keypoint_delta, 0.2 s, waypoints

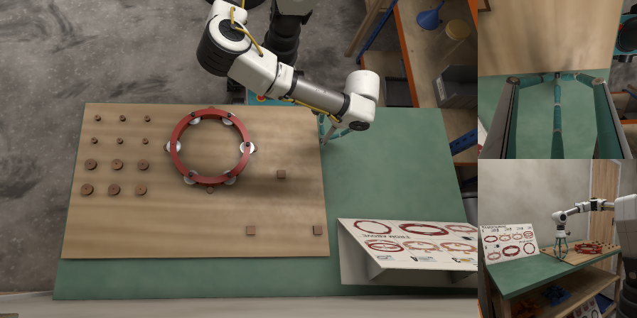R 341 983 429, 0 100 0, 55 0 84, 19, tips 0 -16 199, 14 8 199, -14 8 199. Base. Camera 1020, 5 94 33, 100 -6 0

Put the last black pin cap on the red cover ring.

R502518499497500499503500505t500500500i499500500m501500500 B500500500
